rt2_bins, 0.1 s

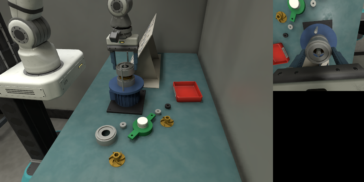R 434 -20 176, 0 0 -100, -100 -2 0, 73. Base. Camera 581 -628 491, -14 81 -57, 99 15 -3

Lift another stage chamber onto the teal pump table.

0 129 128 145 128 128 128 109 128 128 128
